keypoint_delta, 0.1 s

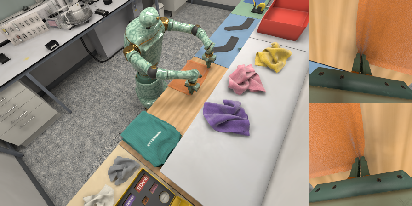R 181 1038 783, 0 100 1, 80 0 -60, 4. L 373 1028 1064, 11 99 -7, -80 13 59, 4. Base. Camera 1054, -10 82 56, 99 12 0

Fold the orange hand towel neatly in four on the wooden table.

R485476510511500492504499497 L494480504495500503488503508 B500500500
